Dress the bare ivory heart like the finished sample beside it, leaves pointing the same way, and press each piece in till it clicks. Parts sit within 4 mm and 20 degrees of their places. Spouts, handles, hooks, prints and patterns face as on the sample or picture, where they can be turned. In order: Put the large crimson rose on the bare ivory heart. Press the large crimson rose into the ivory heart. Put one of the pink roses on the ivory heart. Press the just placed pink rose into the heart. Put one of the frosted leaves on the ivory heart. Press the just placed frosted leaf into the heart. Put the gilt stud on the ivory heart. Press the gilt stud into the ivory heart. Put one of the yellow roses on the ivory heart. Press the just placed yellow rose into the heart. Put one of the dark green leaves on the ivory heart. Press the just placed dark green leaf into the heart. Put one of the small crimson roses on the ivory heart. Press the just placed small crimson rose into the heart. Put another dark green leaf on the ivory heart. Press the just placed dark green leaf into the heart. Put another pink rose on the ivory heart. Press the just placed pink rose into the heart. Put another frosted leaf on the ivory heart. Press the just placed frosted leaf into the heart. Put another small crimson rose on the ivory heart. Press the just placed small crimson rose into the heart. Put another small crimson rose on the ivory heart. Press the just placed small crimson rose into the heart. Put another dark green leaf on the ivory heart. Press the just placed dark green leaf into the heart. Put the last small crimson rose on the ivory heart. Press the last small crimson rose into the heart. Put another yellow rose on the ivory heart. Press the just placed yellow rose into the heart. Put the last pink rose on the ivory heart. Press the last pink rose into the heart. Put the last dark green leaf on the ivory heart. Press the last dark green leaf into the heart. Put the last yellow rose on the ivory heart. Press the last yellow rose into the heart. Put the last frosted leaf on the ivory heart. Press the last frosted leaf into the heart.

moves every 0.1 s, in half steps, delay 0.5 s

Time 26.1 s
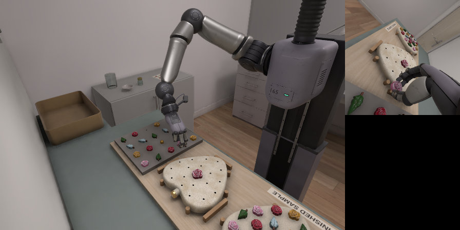C531 R503618397500600500535500406017t513524604i520554605m505554605r491536547e519522461

R512498458500548500500
R510498457500548500500
R512500458500548500500
R512500458500548500500
R512500458500548500500
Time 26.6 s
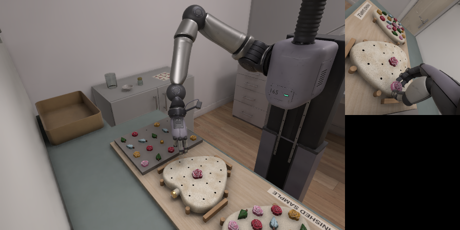C531 R504618388500600500499500400017t513524604i520554605m505554605r491536547e521519457

R512498458499548502500e507496450
R512498458499548502500e509498447
R512498458499548502500e515498441
R512498458500548500500t501512497i499493498e521496435
R512498458500548500500
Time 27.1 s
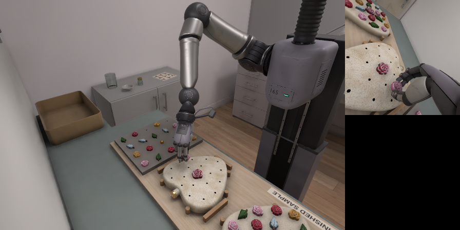C531 R506618379501600500463501407017t513524604i520554605m505554605r491536547e522517448

R512498458500548500500
R512500458500548500500
R512498458500548500500
R511498460500548500500
R509500466500546500500
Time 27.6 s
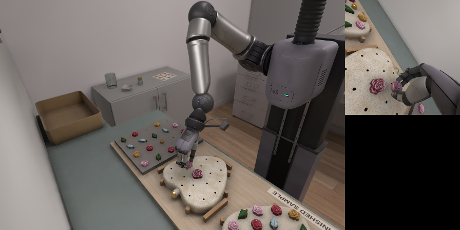C531 R508618370500600500432500427017t513524604i520554605m505553605r491536547e525515435

R508506475500540500500
R506510483499534502500
hold
R502504497502510501500
hold
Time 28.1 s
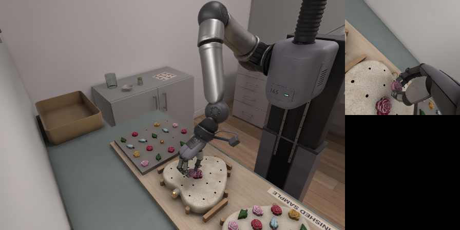C531 R510618361501600500410500456017t513524604i520554605m505553605r491536547e531516421

hold
hold
hold
hold
hold
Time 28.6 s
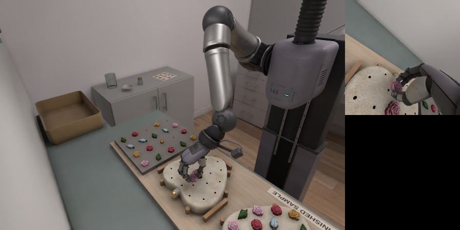C531 R511620358500600500403500474017t513524604i520554605m505553605r491536547e534519414

R500498500
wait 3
R504510500
R504520500
R504524500
R502520501
R502516501
R502514501
hold
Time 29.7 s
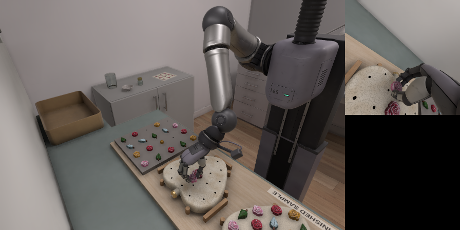C531 R511620358500600500403500474017t513524604i520554605m505553605r491536547e534519414

hold
hold
hold
R502504501t501506499i499496499m500498500
R502508501t500501500i500499500m500499500
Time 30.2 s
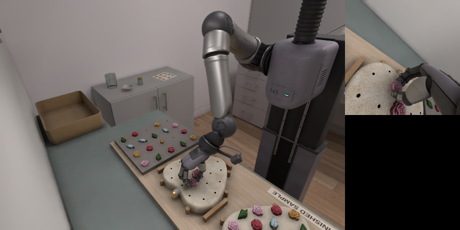C531 R511625358500600501404500474017t513524604i520554605m505553605r491536547e533522412

Rt500499500i500502500m500501500
R503500499t500498500i500503500m500503500
R503486499t500498500i500503500
R501472498499500502500t500501500i500499500m500500499
R492470498497500510500t500496500i500505500m500505500r500499502
R484474495494500517500t500496500r500499504
R478486494494500522500m500505500r500500505
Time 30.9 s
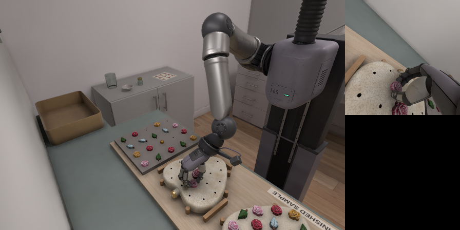C531 R511626358500600500403500474020t513522604i521555605m505554605r491536547e533523411

R476494490495500520500m500503500r500499505
R481504493496500514500r500499504
R490510497t500499500r500499504
R498514499
R502518501
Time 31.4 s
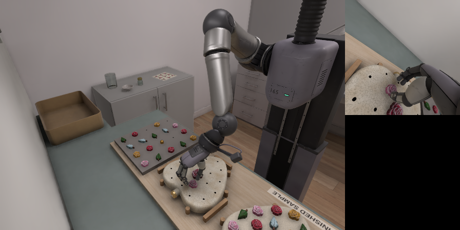C531 R510622358495600499404495474028t513519604i520560605m505559605r491535548e534520412

R502522501
R502526501
R500526500t500498501
Rt500497501
Rt500495502
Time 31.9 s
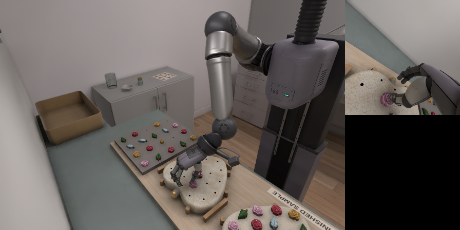C531 R506622356486599496405486474032t512517604i520562605m505562605r491534555e535522409

hold
Rt501494502
R497522501503500499500t500498501i499498500m500497500
R496508500507500485500t501501501m500498500r500500499
R493492500509500473500t501506499i499495499m500496499r500500498
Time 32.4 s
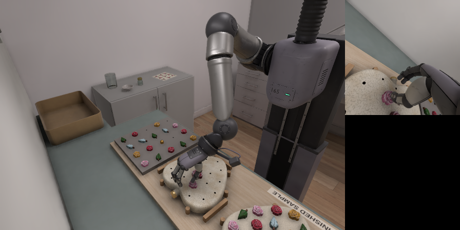C531 R506623356486599495405485474030t512520603i520562605m505562605r491534556e535523409

R489482510508496475500t501511497i499493498m500494498r500500497
R488478528504490486500t499498500i501500500m500500501r500500501
R489482557502482497500i501503501m500502501
R485490582500478500500t499492502m500503501
R478496606500476500500e465474591
R472498623500476500500e459480613
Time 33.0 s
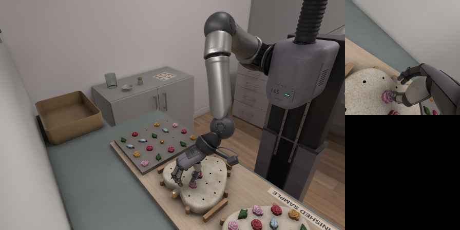C531 R506623357494600498404494474026t513521604i520559605m505560605r491534555e534522411

R471498632500474500500e460488630
R473500633500474500500
R474500634500474500500
R473500633500474500500
R474500632500476500500
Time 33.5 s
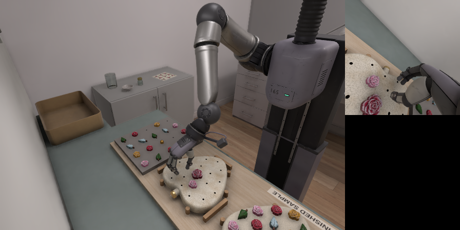C531 R502620369500600500407500462027t512520604i520559605m505560605r491534556e529516424

R474500632500476500500
R474504632502474501500
R472510630502474501500
R474516620503474499500
R478522606501476498500
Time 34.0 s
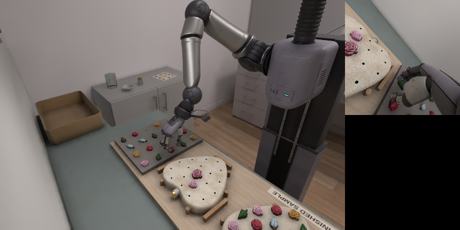C531 R495620399500600500417500445028t512519604i520560605m505560605r491534556e523515454

R483526581501478498500
R491526558502482501500
R495518532502490501500
hold
hold
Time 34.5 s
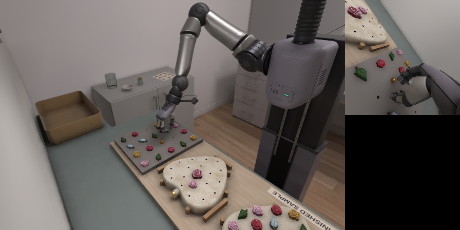C531 R489622427500600499429499430028t512519604i520560605m505560605r491534556e529518482

hold
hold
hold
hold
R499498497
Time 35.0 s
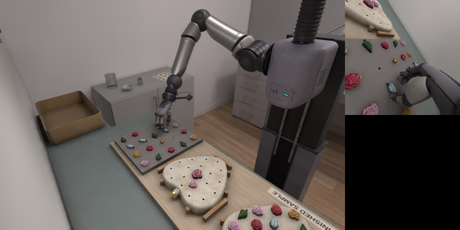C531 R486626440500600500438500422028t512519604i520560605m505560605r491534556e532525492

hold
hold
R501498498
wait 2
R501512498
R501524498
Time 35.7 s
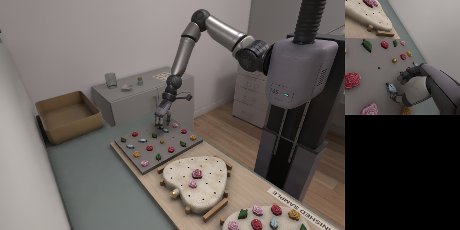C531 R486626440500600500437500422028t512519604i520560605m505560605r491534556e531524492

R501528498
R501522498t500504500i500496500m500496500
R503512499t500505500i500495500
R503506499t500505500i500495500m500495500
Rt500504500i500494500m500495500
Rt500504500m500495500
hold
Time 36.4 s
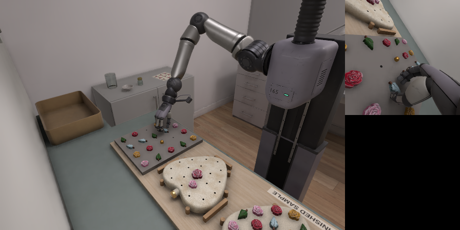C531 R486630440500600500437500422028t512519604i520560605m505560605r491534556e530527492

Rt501504499i499497499m500499499r500500499
R501492498t501509497i499495498m500498498r500500497
R501484498t502513495i498493497m500496497
R501472498500508500500m500496499
R502464497500520500500t501512496i498491497m500496499r500500498
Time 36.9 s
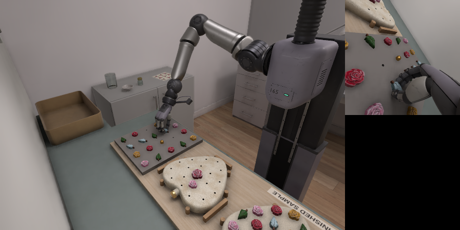C531 R486631440500600500437500422015t512525605i521553606m505552605r491534556e530529493

R507456488500532500500t501507498i499493498m500498500r500500498
R513454475500540500500r500500498
R524456456500544500500r500500498e505448454
R533464438500544500500t501508498r500500498
R543474421500544500500t501510498i499492498m499497499r500501498
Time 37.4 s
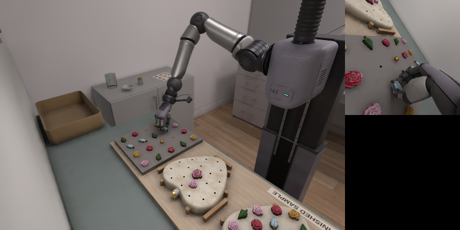C531 R486628440500600500435500424012t513527603i520553605m506550604r491534553e530527492

R551484409500546500500t501511497i499491498m499496499r500501498
R555492402501546498500t501512496m499496498r500501498
R556498401500546500500t502513496i499491497m500496498e464500394
R556500401500544500500r500501499e468506387
R559500400500544500500i498491497r500501499e477508380
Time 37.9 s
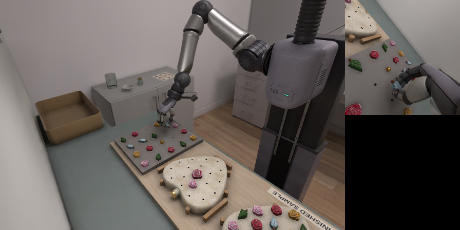C531 R490619432500600500415500447013t512527604i520553605m506550604r491534550e532516484

R559498400500544500500
R557498399500546500500
R557500399498546499500
R556500401498546499500
R553500408498544499500
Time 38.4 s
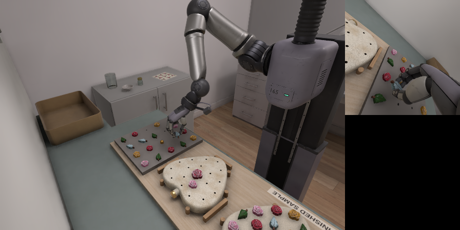C531 R501618411500600500402500479012t512527604i521552605m505550604r491536547e525513462

R549500420500544500500
R540506438500540500500
R529510457500532500500
R516508474500520500500
hold
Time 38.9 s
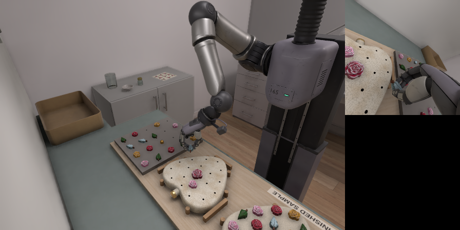C531 R513618389500600500401500514012t512527604i520553605m505550604r491536547e525516435

Rt502509498i499493498m500498500
hold
hold
R502510501
R502520501
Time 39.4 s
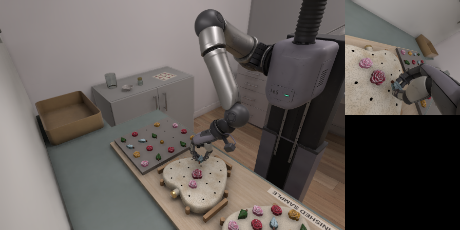C531 R519620378500600500407500537012t512527604i520553605m505550604r491536547e529521419

R502524501
R501518498
R503516499
R503514499
R502510501
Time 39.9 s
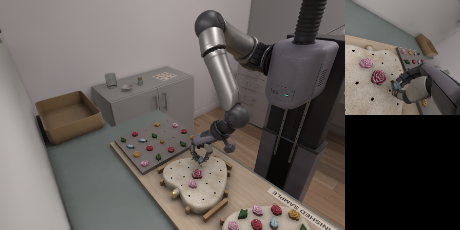C531 R520621378500600500407500538012t513526604i520553606m505550605r491536547e529521419

hold
hold
hold
hold
hold
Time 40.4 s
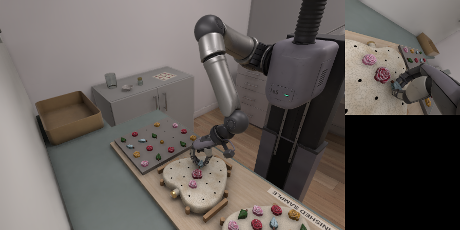C531 R520625378500600500407500538012t513526604i520553606m505550605r491536547e528524416

hold
R503500499
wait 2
R503502499t500505499i500496499m500499499
R502506501t499500500i500499500m500499500
R502506501t500499500i500502500m500502500
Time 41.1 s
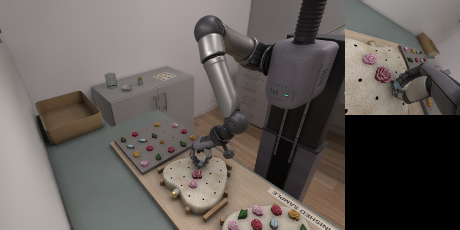C531 R519625378500600500407500538012t513526604i520553606m505550605r491536547e528525416

Rt500497500i499503500m500503500
Ri500503500m500503500
R503498499i500502500
R503488499m500503501r500499503
R502476501t501497500i500502500m500505501r500498505
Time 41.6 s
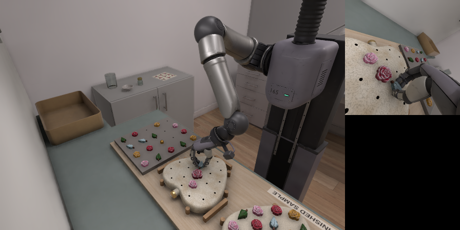C531 R520626378500600500407500538014t512525605i520553606m505550605r491536547e528525416

R494472506504500509500t501494500i500506500m500509501r500498506
R485476509506500518500m500507500r500499505
R478486513508500521500t500496500r500500504
R476494513509500520500
R482502510
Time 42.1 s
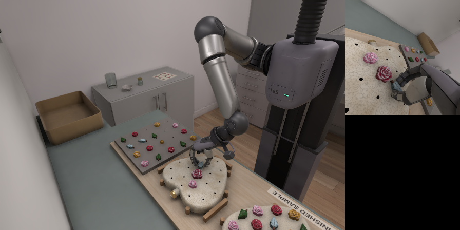C531 R520625378500600500407500538020t512523605i520556606m505554605r491535548e528525416

R491510506503500507500
R498516503
R502518501
R502522501
R500526500t500499500
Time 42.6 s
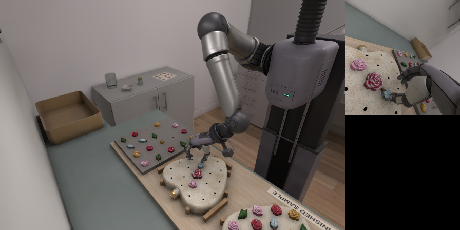C531 R515622380488599505408487537033t513517605i520562606m505562605r491534555e530523415

R499528502
Rt500497501
Rt500495502
hold
Rt500493502
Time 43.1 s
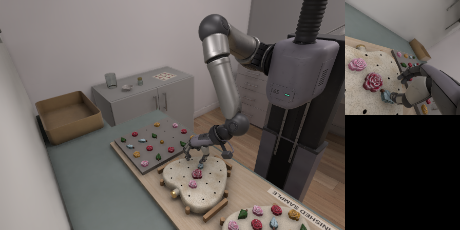C531 R515623381486599505408486537031t513519604i520562606m505562605r491534555e530524413

R493522503503500499500t500498502i500494500m500496500
R493504503497500486500t500500501m500495500
R490488505492500474500t500501501m500495500
R483480513493502477500t500502501m500497500
R477476526496504488500t500503499i500497499m500498499
R467482546t500508498i499495498m500496498r500500498
R452490564500506500500t500501500i500500499m500499500r500500501
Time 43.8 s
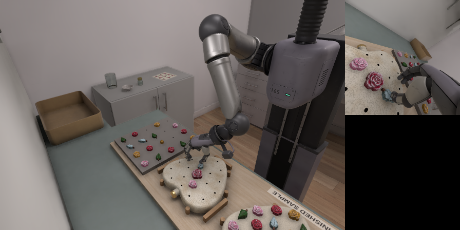C531 R515624381487599504408487537029t513520603i520561606m505561605r491534555e530524414

R434496582500506500500i500502501m500501501
R421500595500506500500i500503501
R417504602500506500500
R417510602500506500500
R424516594500506500500
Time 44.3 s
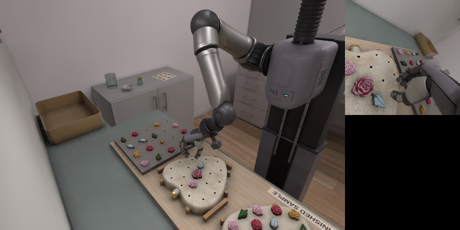C531 R511621385500600500408500539019t513523604i520554605m505555604r491534555e526521425

R433520583502506501500
R449522565502506501500
R463522545
R481516524
Re494510510
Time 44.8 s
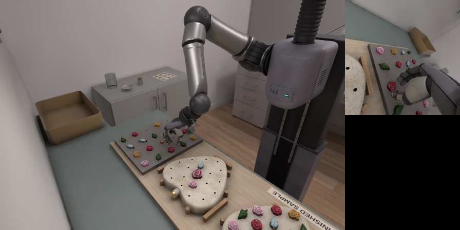C531 R495621405500600500410500543021t513523605i520556605m505556605r491534556e521519442

hold
hold
hold
hold
hold
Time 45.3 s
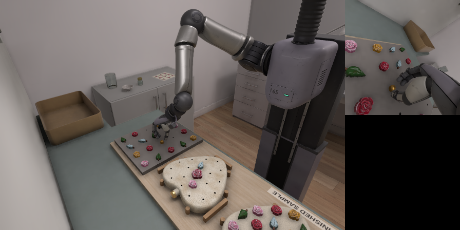C531 R483626418500600500411500546021t513523605i520556605m505556605r491534556e518522451

R502512501
R502524501
R500526500
R501520498t500505500i500496500m500496500
R504512498t500506500i500495500m500495500
R503506499i500495500m500495500
R503502499t500505500i500495500m500495500
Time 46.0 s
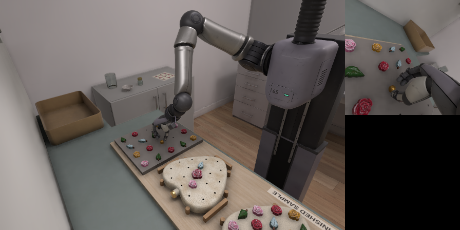C531 R483627418500600500411500546021t513523605i520556605m505556605r491534556e518523451

Rt500501500i500499500m500499500
R500500500500502500500t500507498i500497499m500498499r500500499
Rt501512496i499495498m500496497r500500497
R501494498t501515495i499494498m500494497
R503484499500498500500i499494498
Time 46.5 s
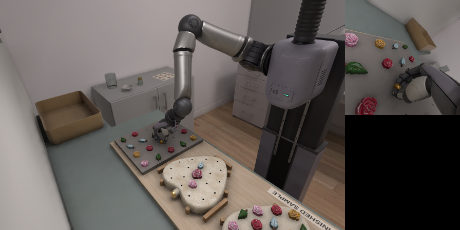C531 R483631418500600500411500546012t513527605i520552605m505552605r491534556e516526449

R503472499500490500500t501514495i499493498m500494498r500500498
R504462498500480500500r500500498
R507456485500468500500r500500498
R512454470500458500500
R519456441500454500500i498492497r500500498
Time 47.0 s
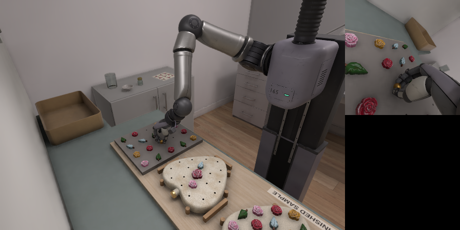C531 R483631418500600500412500547009t513529604i520550605m505550605r491534553e516526449

R528462416500452500500
R535472393500452500500
R541484375500450500500t502513495r500501498
R543492367500450500500
R546496364499452502500
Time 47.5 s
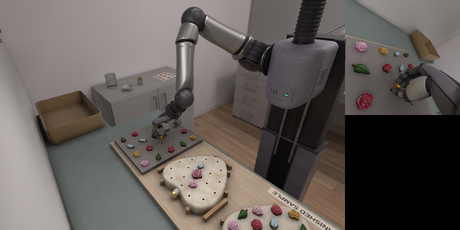C531 R484623415500600500404500528008t513530604i520551606m506550605r491534551e519520453

R546498364499452502500e507516427
R545500366500452500500r500501499
R541500375498452499500
R537500389498452499500
R530504415498458499500
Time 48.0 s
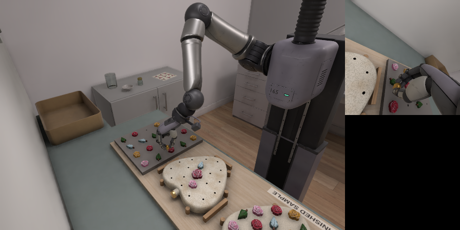C531 R492618391500600501400500491008t513529604i520550605m506550605r491535548e522517443

R521508443499466502500
R513506468499478502500
R506504487
hold
hold
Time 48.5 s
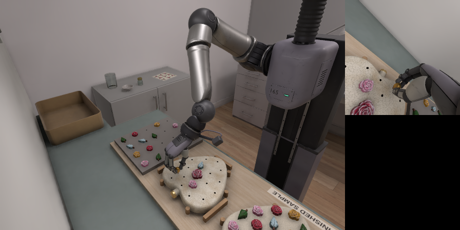C531 R500618364500600500410500456008t513529604i520550605m506550605r491536547e524520428

hold
R502508501
R502518501
R502522501
R502518501
R502516501
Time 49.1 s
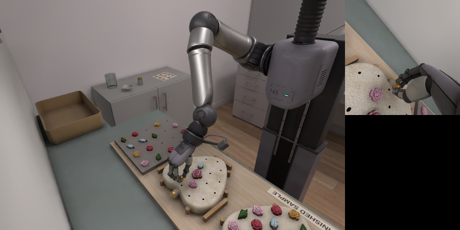C531 R502620358500600500416500445008t513529604i520550605m506550605r491536547e525522424

R502514501
hold
hold
hold
hold
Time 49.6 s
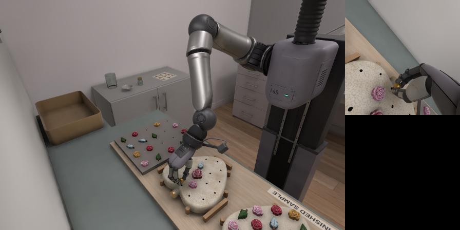C531 R502623358500600500416500445008t513529604i520550605m506550605r491536547e524525423

R503504499t501507498i499496499m499497499
R503508499t500501500i500499500m500499500
R503508499t500499500i500502500m500502500
R503500499t500497500i500503500m501503500
R503484499m500503500
R503470499t500502500i500498500m500499500r500498508
